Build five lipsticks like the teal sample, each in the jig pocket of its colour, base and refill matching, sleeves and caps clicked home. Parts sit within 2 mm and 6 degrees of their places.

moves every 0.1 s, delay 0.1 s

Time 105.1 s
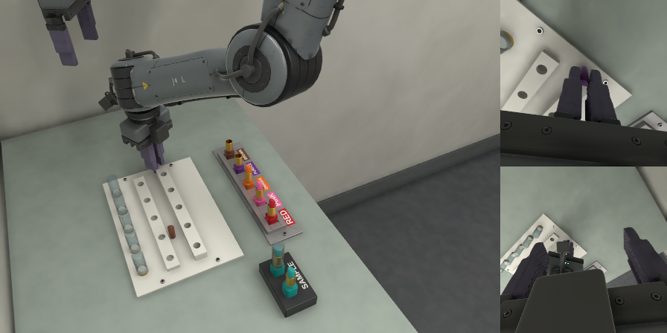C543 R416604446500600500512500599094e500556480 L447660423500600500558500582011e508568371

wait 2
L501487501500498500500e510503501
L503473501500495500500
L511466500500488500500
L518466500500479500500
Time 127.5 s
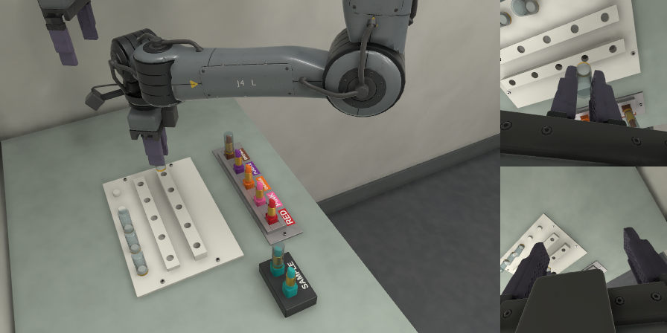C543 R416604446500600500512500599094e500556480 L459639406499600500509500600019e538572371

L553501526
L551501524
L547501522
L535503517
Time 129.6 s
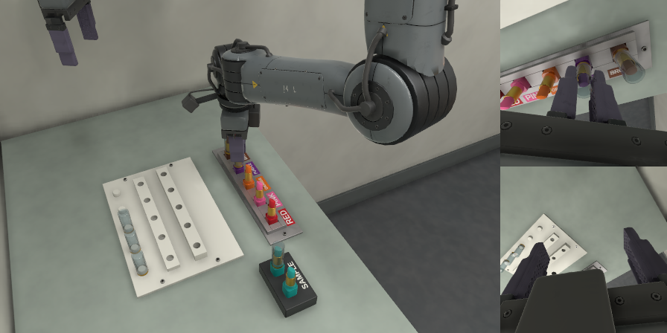C543 R417604446500600500512500599094e500556480 L493653422500600500509500600019e541569352

L500511500
L500512499
hold
L500512499
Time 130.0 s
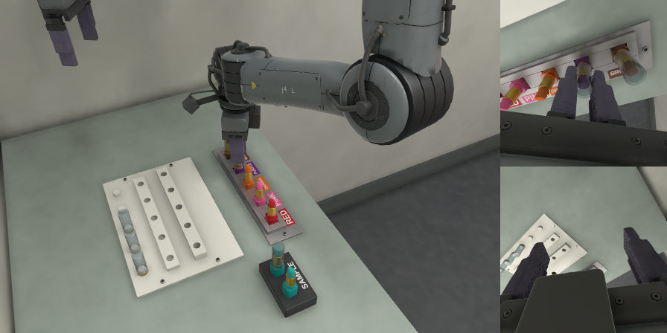C543 R416604446500600500512500599094e500556480 L493654422500600500509500600019e541568352

hold
L500511499500500500511
L500506499
L500502499
L499498500
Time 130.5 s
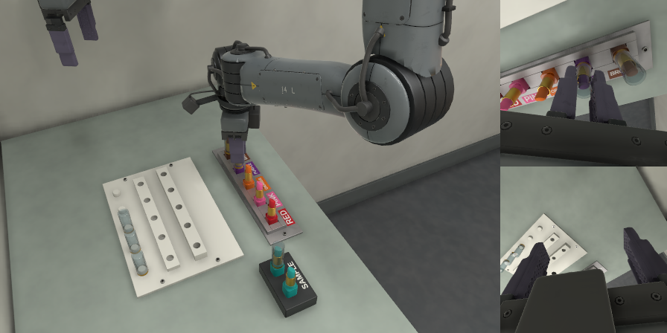C543 R416604446500600500512500599094e500556480 L493654422501600500509500600026e541569352

hold
hold
hold
hold
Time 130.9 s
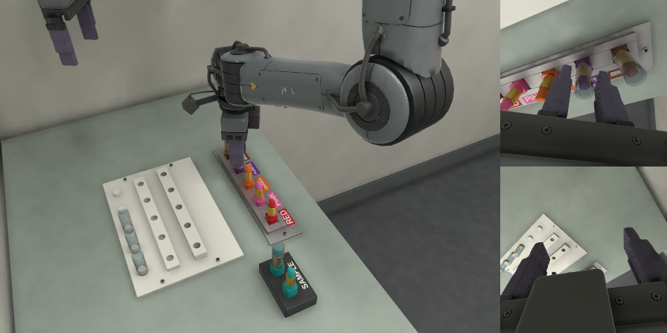C543 R416604446500600500512500599094e500556480 L493654422500600500509500600030e541569352

hold
L501487500
L499473500
L493460496
L483454489
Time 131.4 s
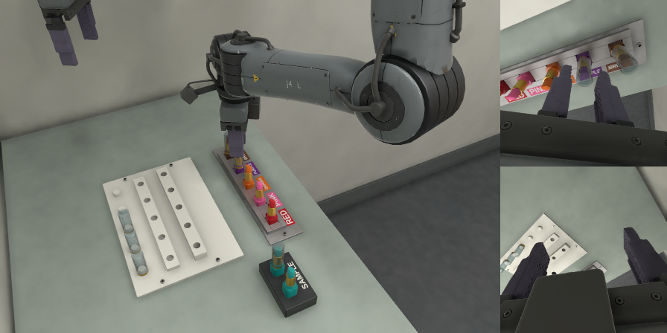C543 R416604446500600500512500599094e500556480 L492646421500600500509500600030e544568352

L468467476
L456486466
L450497461
L447502460
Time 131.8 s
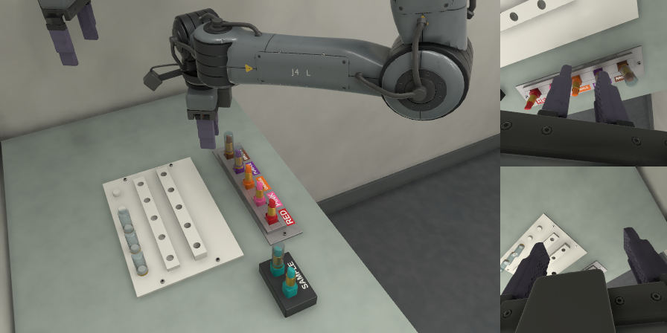C543 R417604446500600500512500599094e500556480 L477634410500600500509500600030e553569365

L447510460
L447517460
L449523461
L454526465e458500483
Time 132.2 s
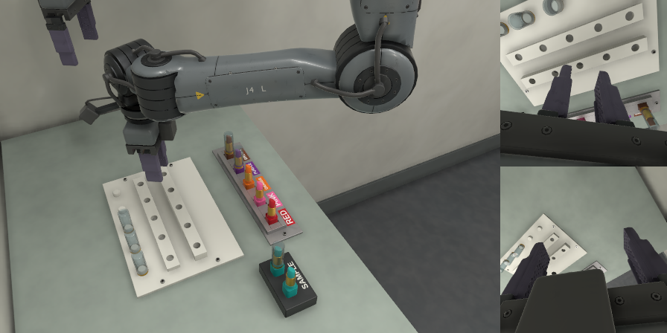C543 R416604446500600500512500599094e500556480 L454640393501600500509500600030e539572373

L465521474
L478514484
L490507492
hold
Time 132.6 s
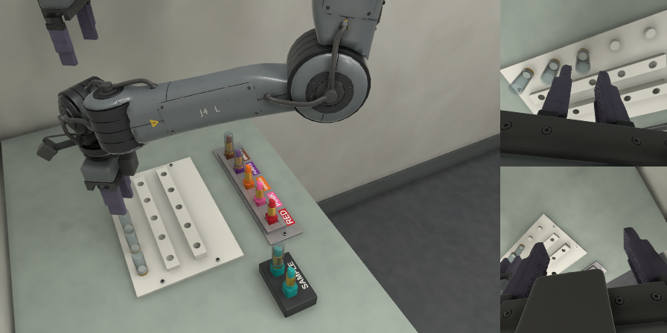C543 R416604446500600500512500599094e500556480 L440648383501600500509500600030e524572368

hold
hold
L499512500
L500523500
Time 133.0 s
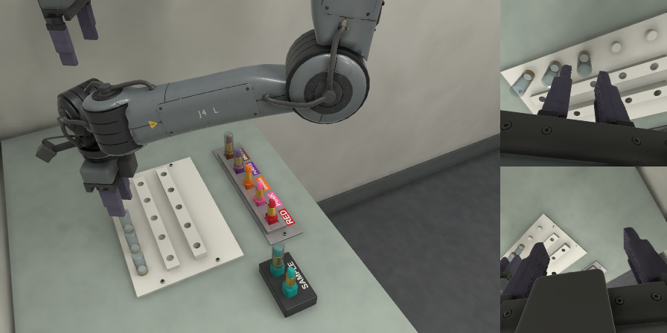C543 R416604446500600500512500599094e500556480 L440648383500600500509500600030e523571367

L501524500
L500519500500500501470
L499512501
L500506500
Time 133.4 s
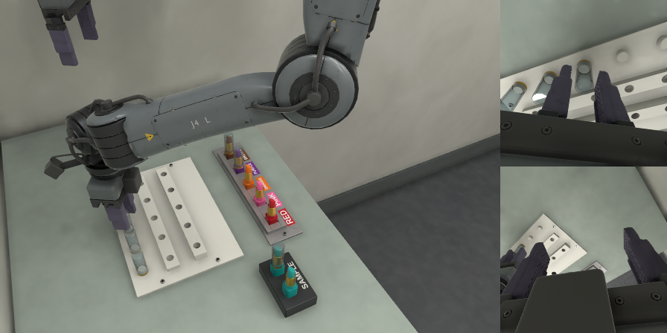C543 R416604446500600500512500599094e500556480 L440658383500600500509500600030e520571363

hold
hold
hold
hold
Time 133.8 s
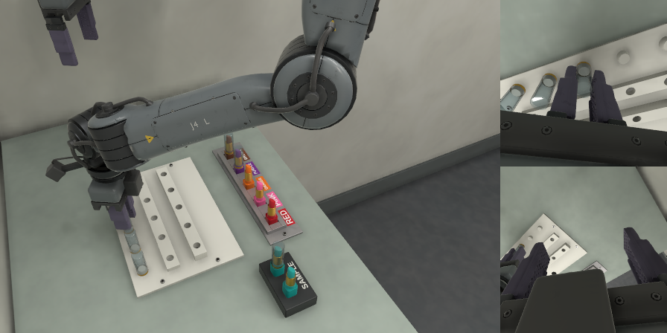C543 R416604446500600500512500599094e500556480 L440659383500600500509500600019e519570363

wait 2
L502488501
L506473504
L517460510501500500500
L529455515
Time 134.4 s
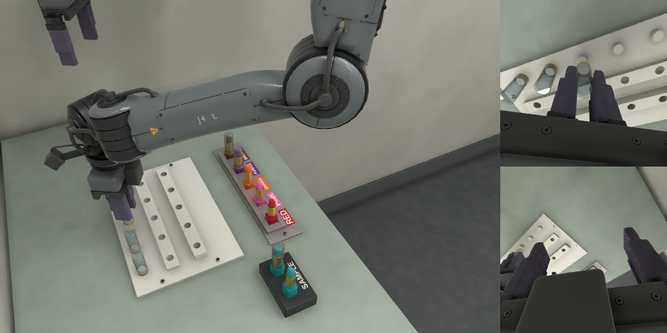C543 R416604446500600500512500599094e500556480 L442651384499600500509500600019e523571364

L543468519
L550485523499500499500
L553495525
L553499525
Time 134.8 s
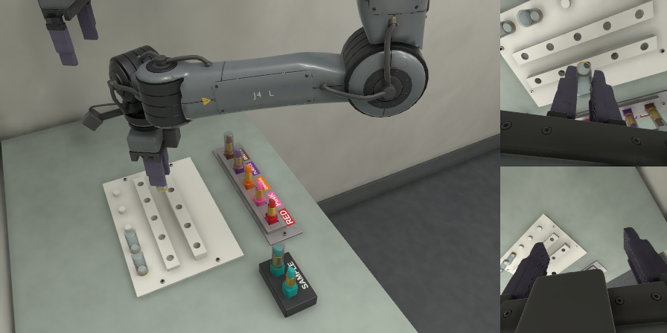C543 R417604446500600500512500599094e500556480 L461639393499600500509500600019e542572371

L553501526e537489476
L552501526
L550500525
L546500522
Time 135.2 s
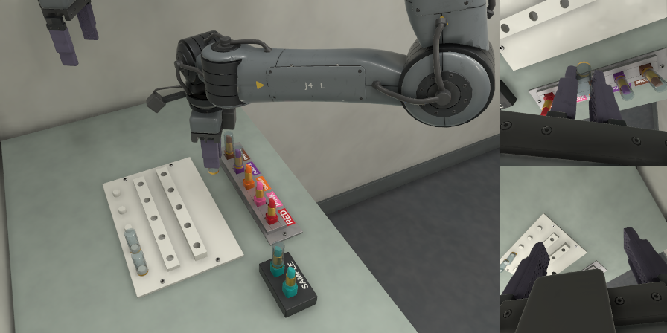C543 R417604446500600500512500599094e500556480 L485639404499600500509500600019e557567359

L535503517
L523506511
L510504505
hold
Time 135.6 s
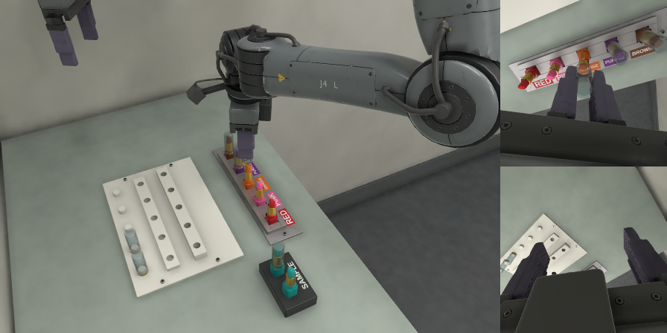C543 R416604446500600500512500599094e500556480 L498640410499600500509500600019e556563345

hold
hold
hold
L500504500
L501508500
